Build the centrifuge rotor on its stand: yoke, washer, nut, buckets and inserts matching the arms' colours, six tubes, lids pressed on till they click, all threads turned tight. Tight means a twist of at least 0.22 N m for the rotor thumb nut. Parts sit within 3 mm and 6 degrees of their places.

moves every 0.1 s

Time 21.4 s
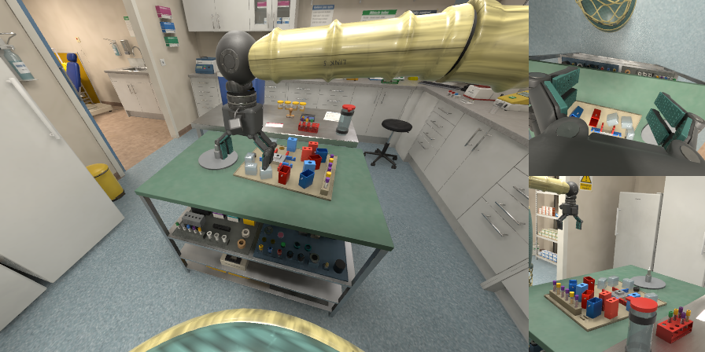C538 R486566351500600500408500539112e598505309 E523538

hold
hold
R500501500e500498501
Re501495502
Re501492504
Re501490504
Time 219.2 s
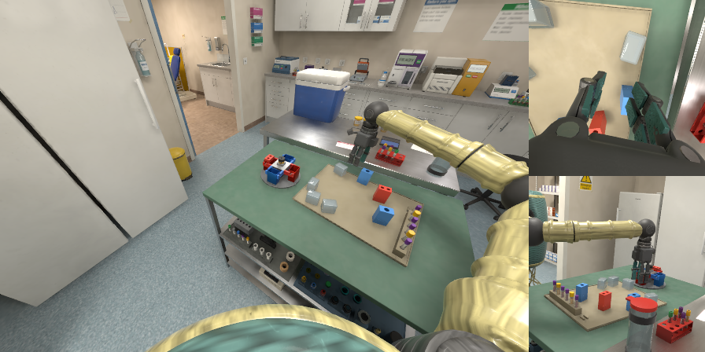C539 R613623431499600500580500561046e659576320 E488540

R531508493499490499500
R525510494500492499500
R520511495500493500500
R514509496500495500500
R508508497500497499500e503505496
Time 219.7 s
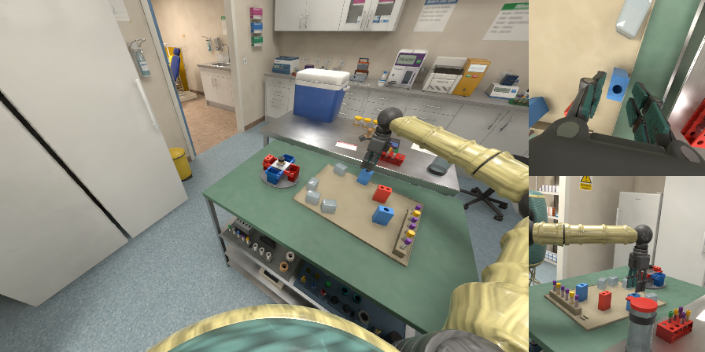C539 R626628428499600500570501572046e662577314 E488540

R503505498e502505497
hold
hold
hold
hold
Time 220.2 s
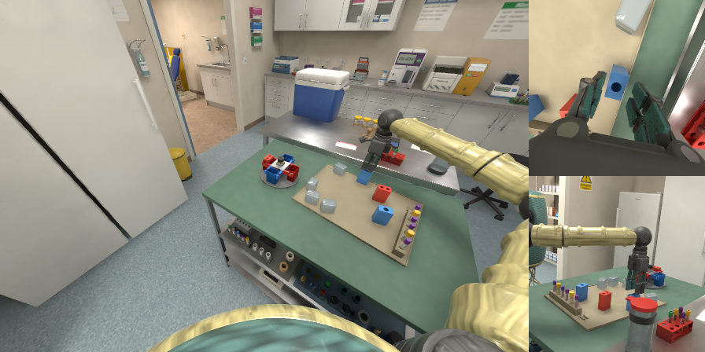C539 R626629428500600500569500572046e661578313 E488540

hold
R498499500
R497499500
hold
hold
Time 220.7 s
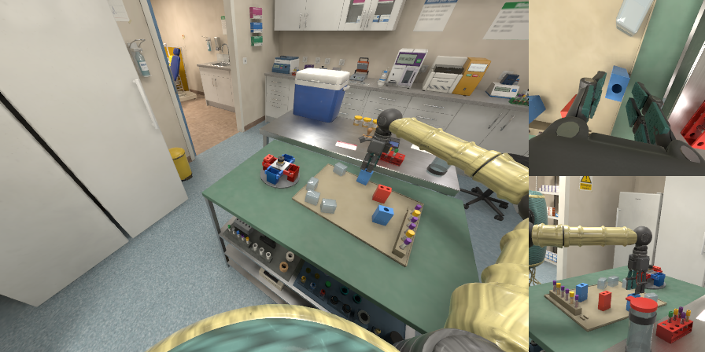C539 R626629428500600500569500572046e662578314 E488540

hold
R500507499
R501513499
R501515499
R501513499
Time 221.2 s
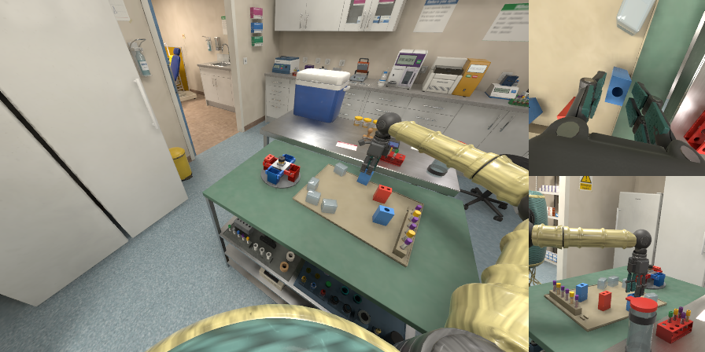C539 R627633428500600500569500572046e663578313 E488540

R500507499
R499501500
hold
hold
hold
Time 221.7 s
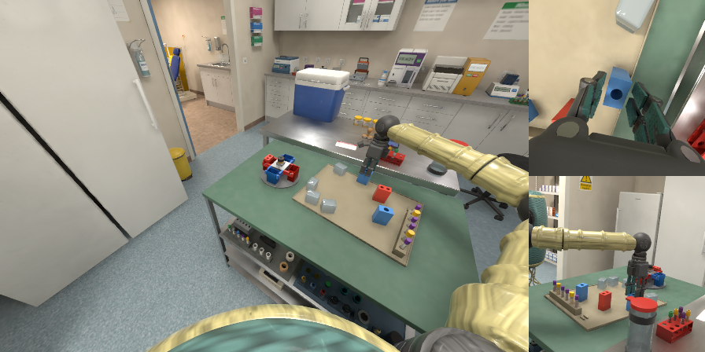C539 R626636428500600500569500572046e662579313 E488540

hold
R498499499500500500471
hold
hold
hold
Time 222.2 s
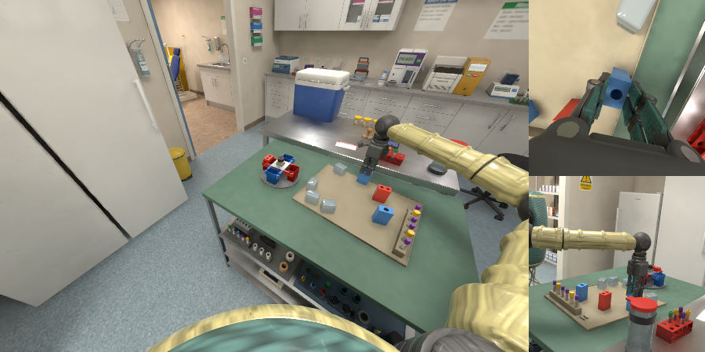C539 R626636427500600500569500572032e662579313 E488540

R498496500
R496489500
R491478500
R486467499
R480459500
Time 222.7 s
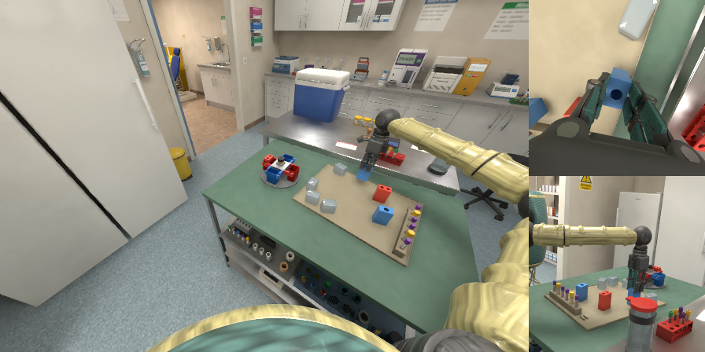C539 R623627427500600500569500572033e661577314 E488540

R474455500500499500500
R468457500500498500500e492493512
R462462500e490493514
R457472500500499500500e488493517
R452482501500498500500e487495518
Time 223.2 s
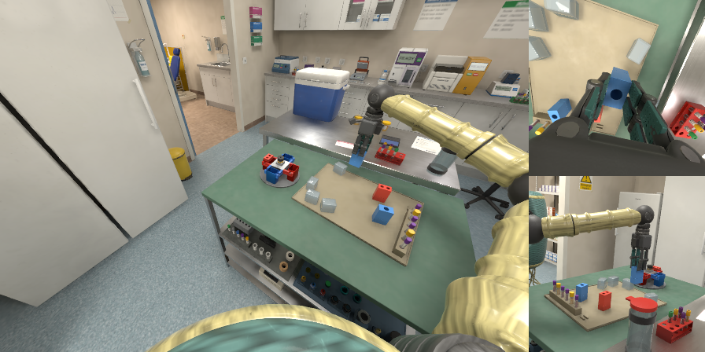C539 R605606427500600500567500574033e655571321 E488540

R448492500500497500500e486498519
R446498500e484500521
R445501500500498501500
R446501501500497501500
R447501501
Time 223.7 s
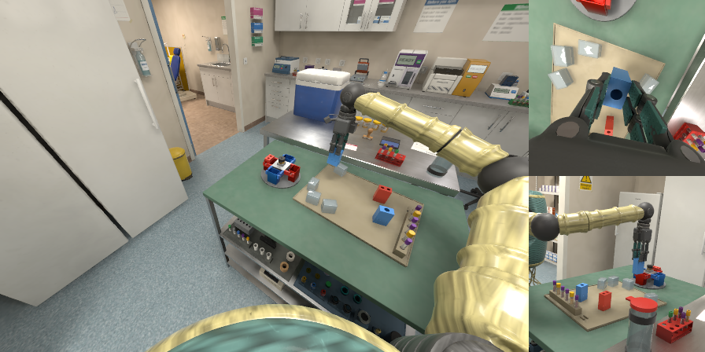C539 R578605428500600500564500577033e648570333 E488540

R444500500500498500500
R442498499500497500500e474498525
R442498500e472501526
R443499500500498501500
R444499500500497501500
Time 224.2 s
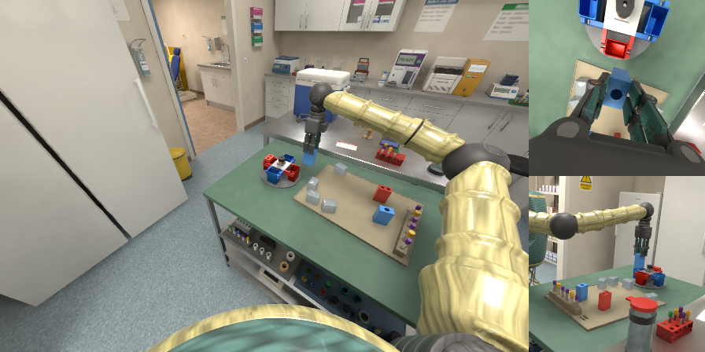C539 R548605428500600500561500579033e633569347 E488540

R446500500
R448499500500498500500e467498523
R453499500e471500519
R459499500501498500500e474498516
R465500500e478500513
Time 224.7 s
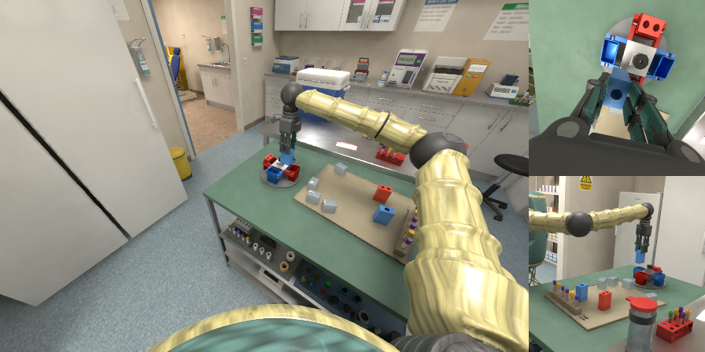C539 R522605428500600500558500582033e617567358 E488540

R470502499500499500500e479501512
R476505500500499500500
R482509500
R487511499500499501500
R492510499
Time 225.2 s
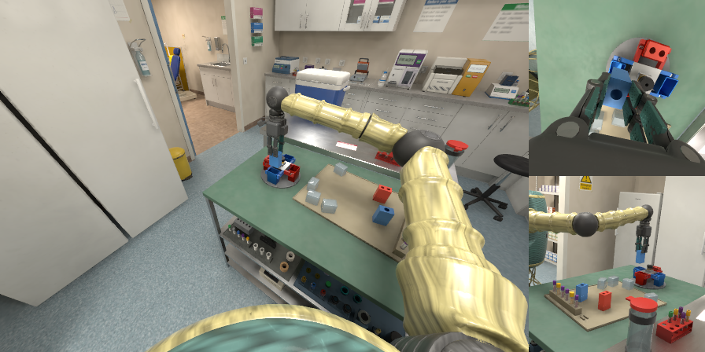C539 R510609428500600500556500583033e609569363 E488540

R496508499
R498506499
R499504500
R500502500
hold
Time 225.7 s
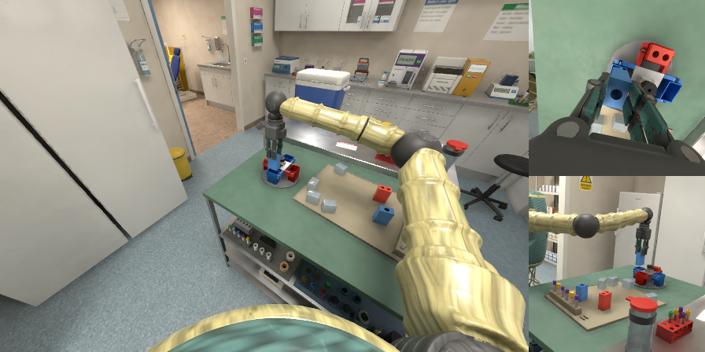C539 R509612428499600500556500583033e608570363 E488540

R500500499
hold
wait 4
R501499500
hold
hold
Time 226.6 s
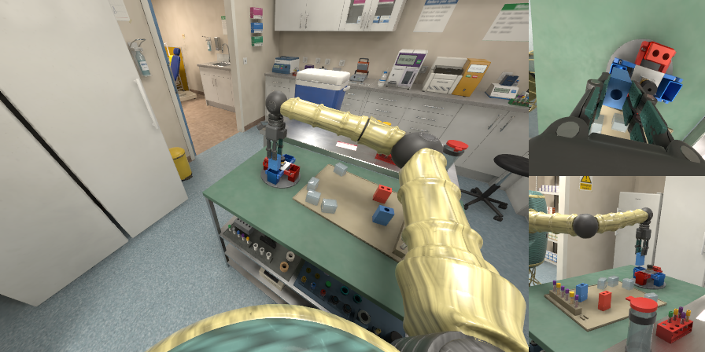C539 R509612428499600500556500583033e609570363 E488540

hold
R498505501498500497500
R496509502495500494500
R494510502495500493500
R495508502496500495500
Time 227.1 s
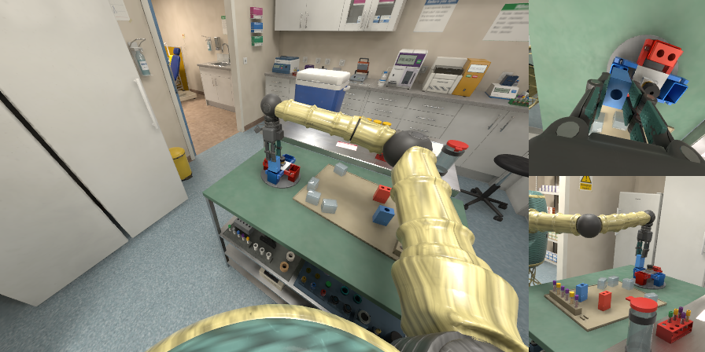C539 R508616429507600494556501583033e604570365 E488540

R498505501498500497500
R499503500
R498501501500500499500
R497500501
R498501500501500501500
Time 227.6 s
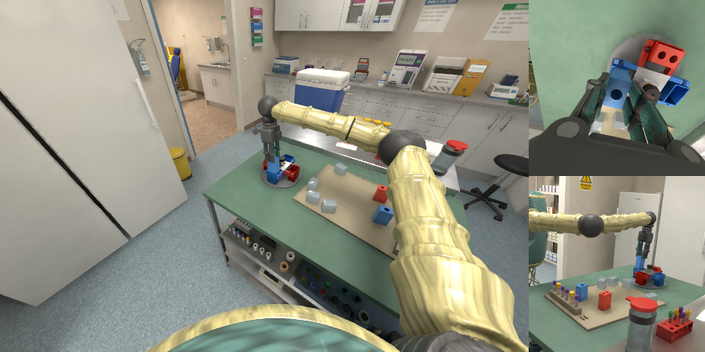C539 R507617429509599492556501583033e600570366 E488540

R501503498503500504500
R505505497504500506500
R506506496504500506500
R504506497
R501506499500500501500
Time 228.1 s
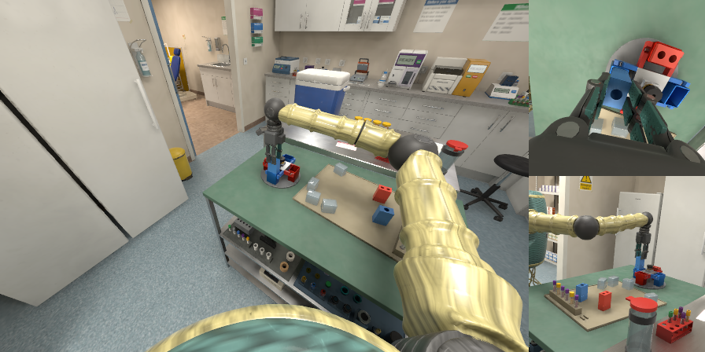C539 R508619429501600499556501583033e607572364 E488540

hold
hold
R500504499
R500508499
R501516499500500500500e501511500
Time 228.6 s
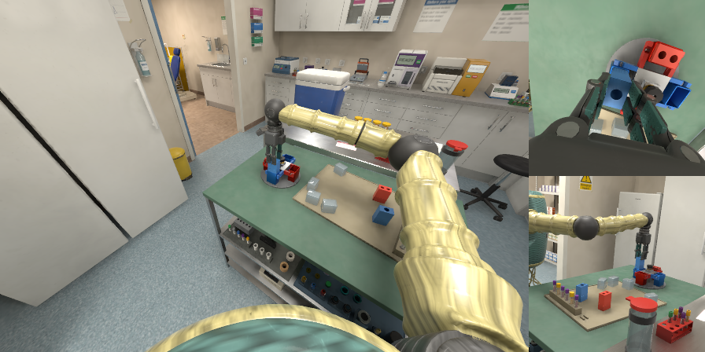C539 R508619429500600499556501583033e608572364 E488540

R501524499
R501530500
R501531500
R501530500
R501527500
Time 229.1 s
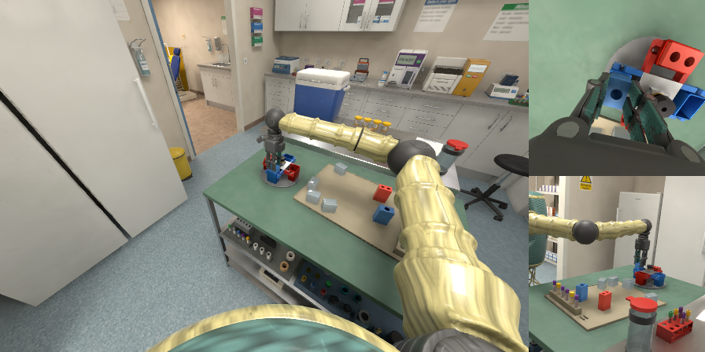C539 R509629429500600499556501583033e609577363 E488540

R501524500
R501521500
R501517499
R501515499
hold
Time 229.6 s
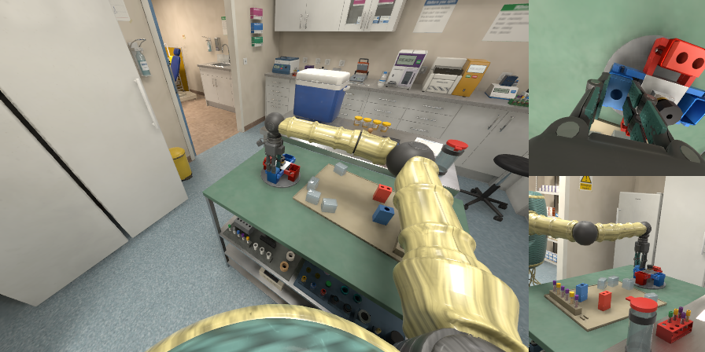C539 R509632429500600500556500583033e609578364 E488540

hold
hold
R501508500
R501502500
R501501500
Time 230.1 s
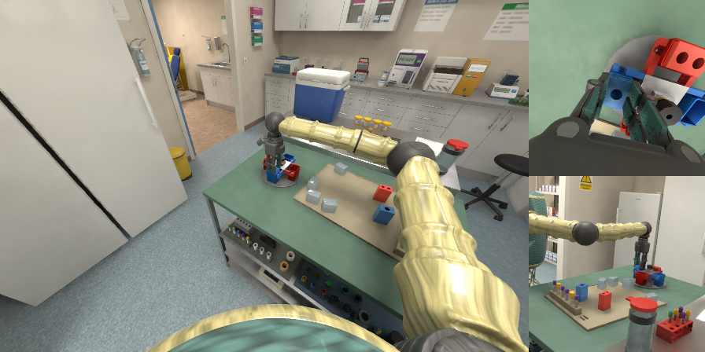C539 R509632428500600499556501583033e609578363 E488540

R501501499500500499510
R500501499
hold
hold
hold
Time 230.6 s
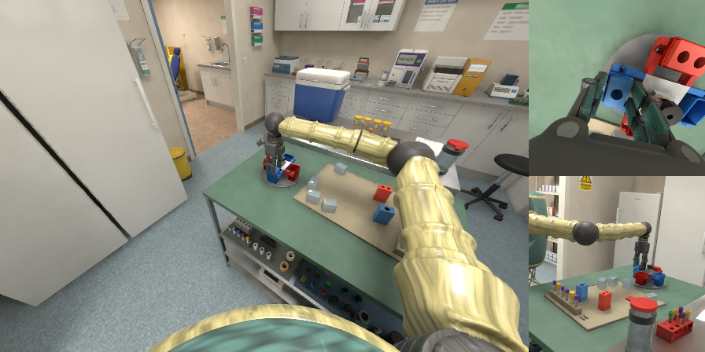C539 R509632428500600499556501583043e609578363 E488540

hold
R500498500
R500493500e501500500
R500485499e500497500
R502478498e502494499
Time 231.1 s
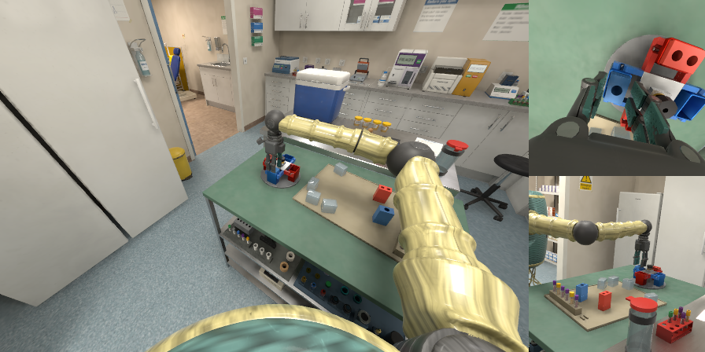C539 R509629428500600499556501583043e609578363 E488540

R505474496e504490498
R510480494500499500500
R515489491
R520497488
R525499486500499500500
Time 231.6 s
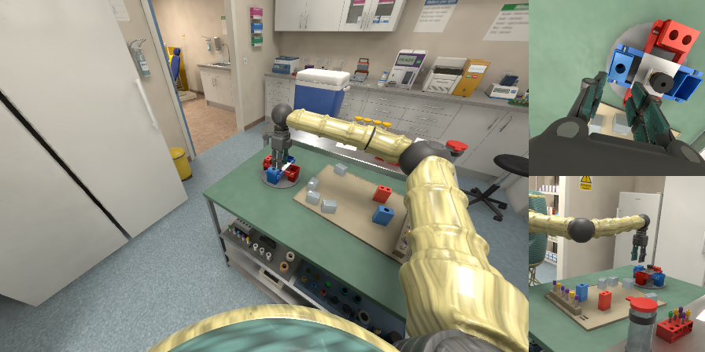C539 R517622424500600499555501584043e615575359 E488540

R530500482500498500500
R534499479500498500503
R539499476499498500503e538504473
R544500474499498500500
R547500473499498500500
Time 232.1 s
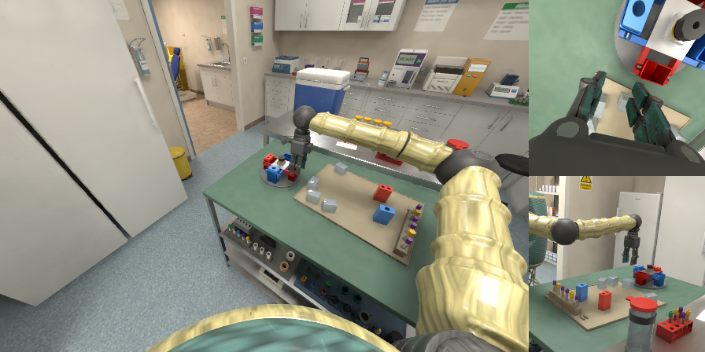C539 R538621411500600499552501586046e634574346 E488540

R549499472500498500500
R549499470500498500500
R549499471499497500500
R549499472499497500500
R549499471
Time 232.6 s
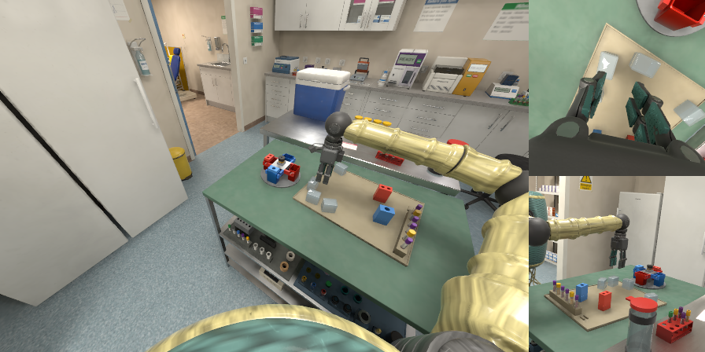C539 R564621396499600500548500588046e656574324 E488540

R549499470500498499500
R549499471500497499500
R549500471499497500500
R549500472499498500500
R547499472500498500500
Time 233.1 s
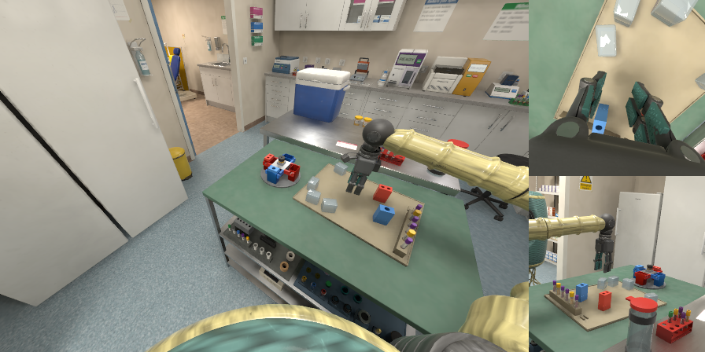C539 R591621381499600500544500590046e671576296 E488540

R545499473500498499500
R541500475499498499500
R536503478499498500500e511501459
R531507482e508500464
R527509484500499499500
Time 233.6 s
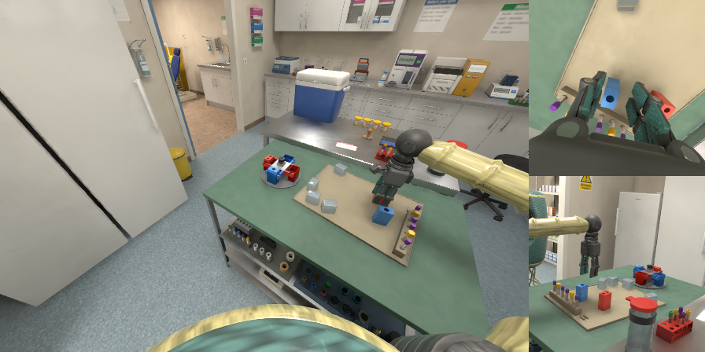C539 R611625369499600500541500591046e679578273 E488540

R521511487500499499500
R516510490
R512509493500499500500
R508508495
hold
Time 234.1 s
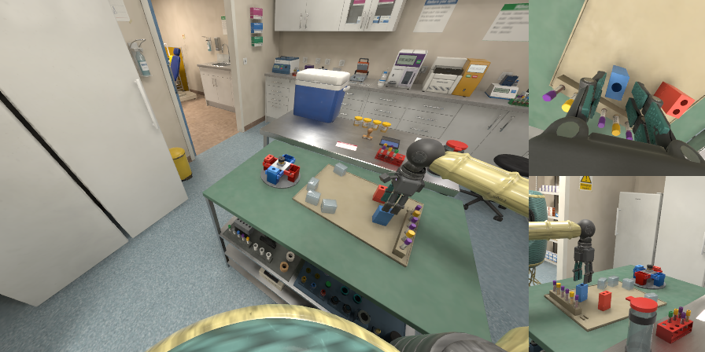C539 R619630365499600500539500592046e681580262 E488540

R500501499
hold
hold
R499501500
R500507500e501496501
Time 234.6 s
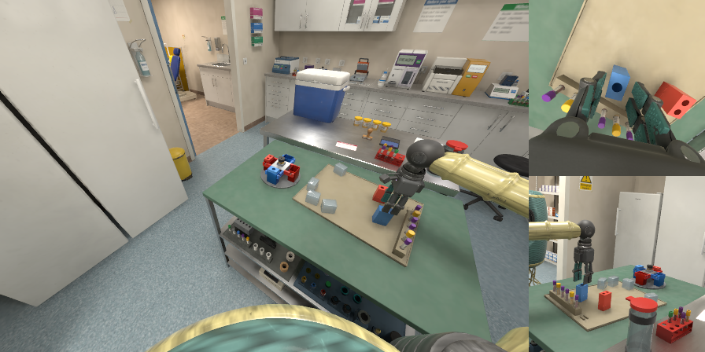C539 R619630365500600500539500592046e681580262 E488540

R500512500e501496500
R500514500e501498500
R500512499
R499507499
hold
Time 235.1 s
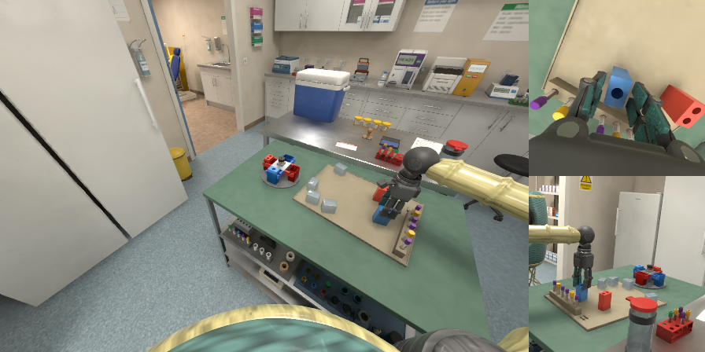C539 R619636365500600500540500592046e681579262 E488540

R499499500
hold
hold
R500500500500500500471
hold
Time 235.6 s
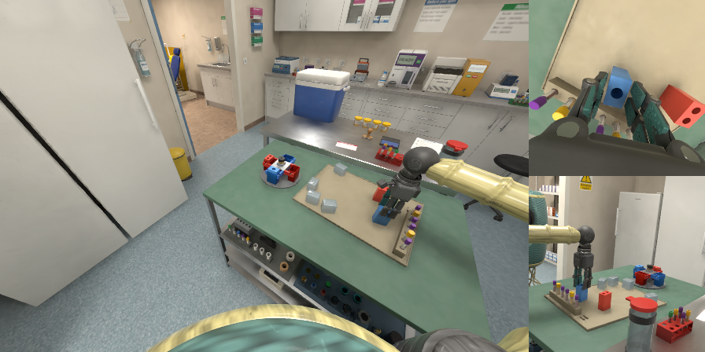C539 R619636365500600500539500592033e681579262 E488540

R499499500
hold
hold
R498494501
R496486503
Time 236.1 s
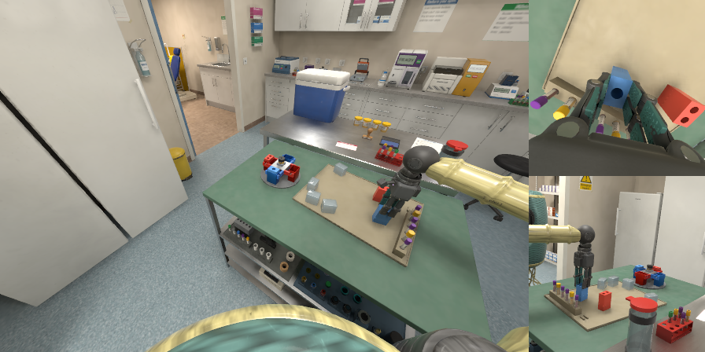C539 R619635365500600500539500592033e681579262 E488540

R492475507500501499500
R489464511
R485457515500501500500
R481455519
R477458523500501500500
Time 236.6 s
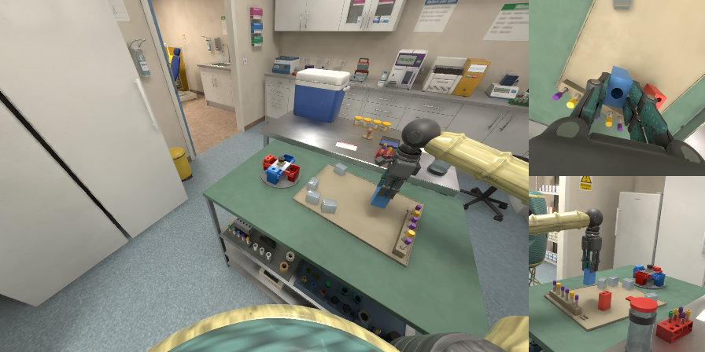C539 R612614373500600500541500591033e679578273 E488540

R474464527500502500500
R470475532500502500500
R467486535500502500500e484496550
R464494538500502499500
R463499540500502499500
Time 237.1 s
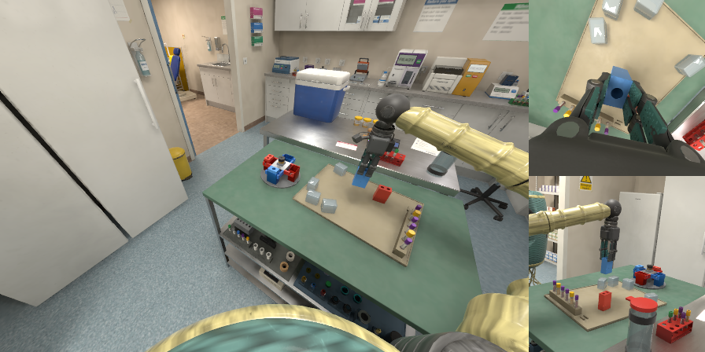C539 R595605391500600499544501590033e670574299 E488540

R462499541501502500500
R461500540501502500500
R461500540501503500500
R461500540501503500500e469499545
R462500540501502500500
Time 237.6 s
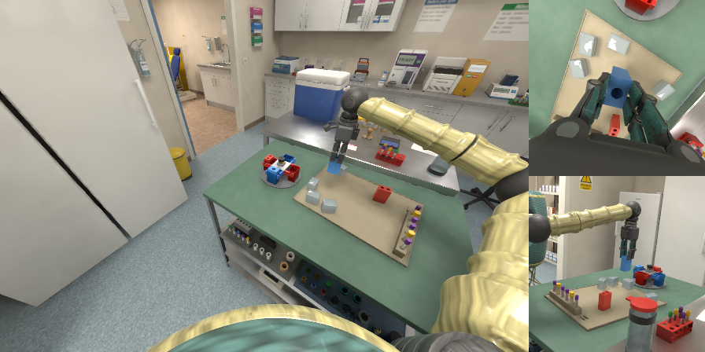C539 R574605413500600499548501587033e655573325 E488540

R462500540501502500500
R462500541501502500500
R462499541501502500500
R462500540501502500500e461498535
R462499540502502500500e459500534
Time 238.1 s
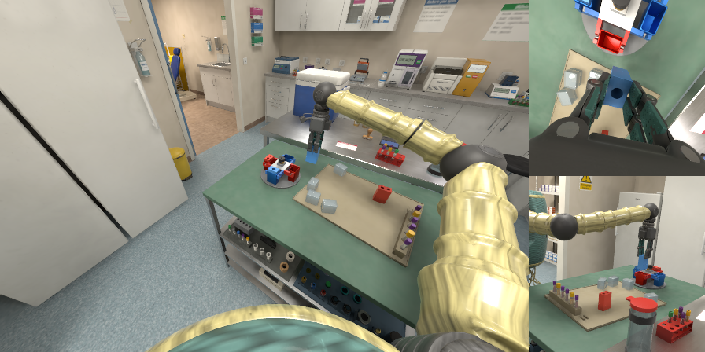C539 R554605435500600499552501586033e635570346 E488540

R464499539502502500500
R467499536501502500500
R471500531501502500500
R474499528501502500500
R478500524
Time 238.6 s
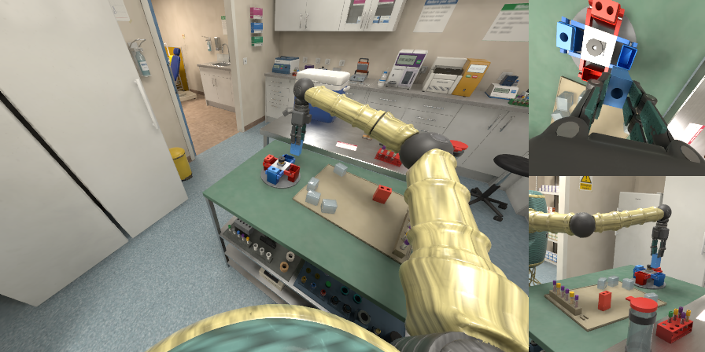C539 R537606453500600499555501584033e613569360 E488540

R481502520501501500500
R486506516
R490509513501501499500
R493510508
R495510504501500500500
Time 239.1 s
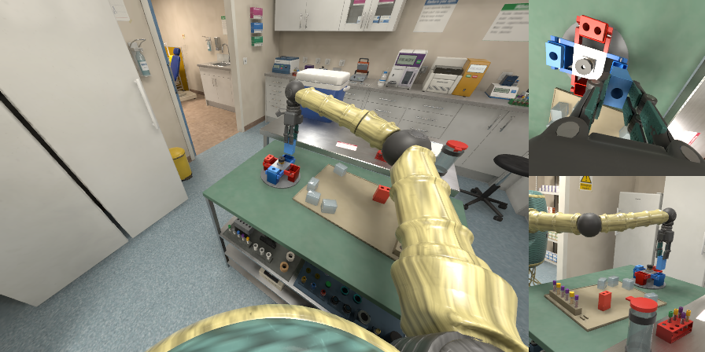C539 R531610460501600499556500583033e603569365 E488540

R498508501
R500506500e501506500
Re500506500
R499502499
hold
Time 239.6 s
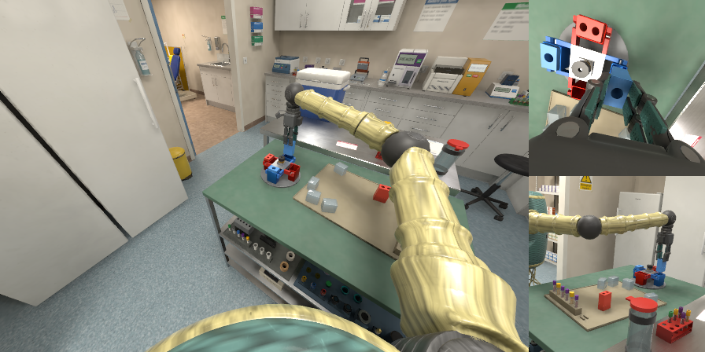C539 R531612460500600500556500583033e603571365 E488540

hold
hold
R500500500
hold
hold
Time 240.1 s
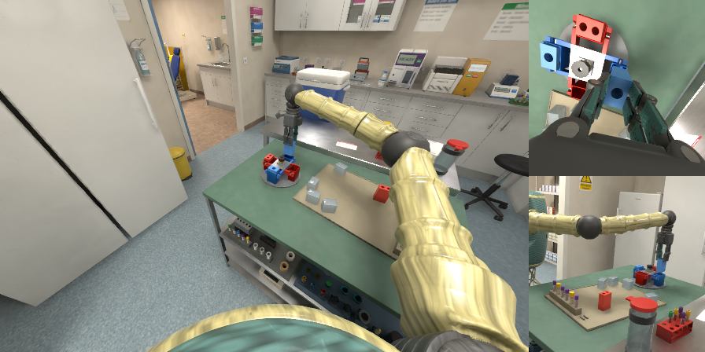C539 R531612460500600500556500583033e603571365 E488540

hold
R497504500498500497500
R496509502496500495500
R495510503496500494500
R496508502497500495500
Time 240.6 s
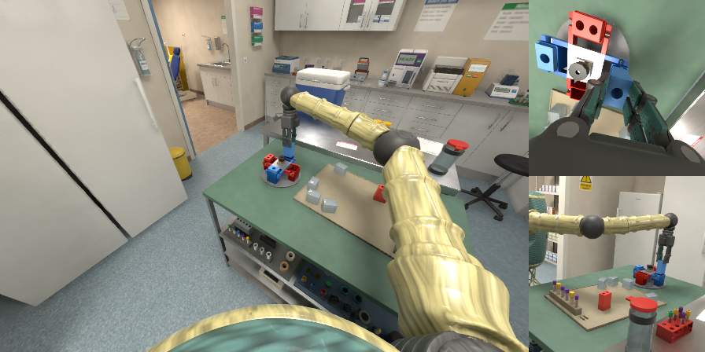C539 R530615461507600495556500583033e598571367 E488540

R498505500498500496500
R498502500499500498500
R498500501
R497500501
R499501500501500502500
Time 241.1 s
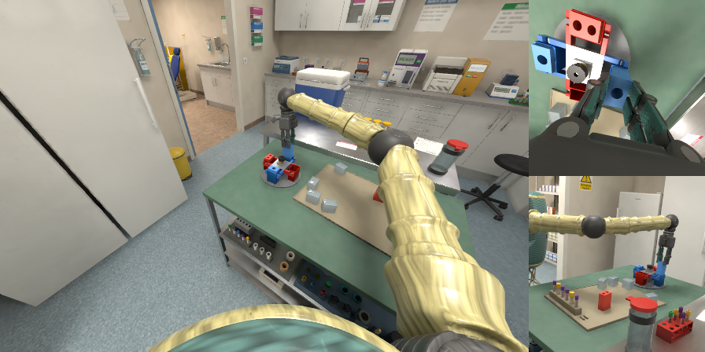C539 R528617462509599494556500583033e594571369 E488540

R501503498503500504500
R504505497504500506500
R505507496504500506500
hold
R501507499500500501500
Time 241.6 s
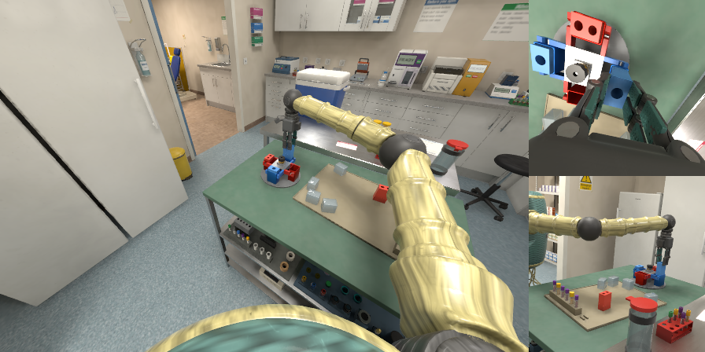C539 R530618461501600500556500583033e602573366 E488540

hold
hold
R501514499
R501523499500500501500
R502530500
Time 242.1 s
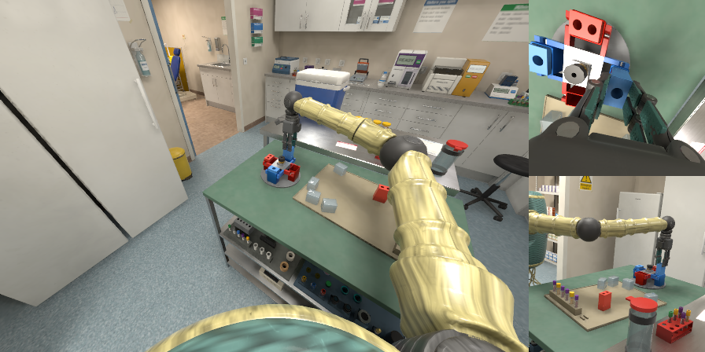C539 R530620461500600501556500583033e603574366 E488540

R501535500
R501536500
R500534500
R500530500
R500527500
